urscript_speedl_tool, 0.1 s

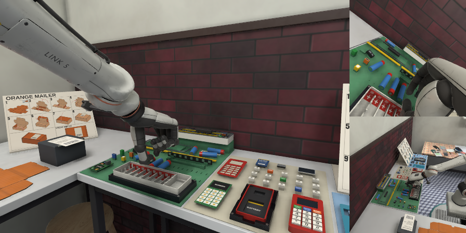R -68 257 625, 8 99 14, 51 -16 84, 2, tips 24 50 155, 25 84 156, 9 61 106, -14 57 94, -30 55 85. Base. Camera 309, -1 20 98, 100 3 0

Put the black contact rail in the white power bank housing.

speedl(in_tool([-0.063, 0.193, 0.017, 0.24, -0.06, 0.14]), a=5)
rq_move(255)
set_thumb([0.010, 0.034, -0.010])
set_index([0.010, -0.034, -0.020])
set_middle([0.001, 0.000, -0.026])
set_ring([0.000, 0.000, -0.017])
set_little([0.004, -0.001, -0.019])
set_base([0.000, 0.000, 0.00])
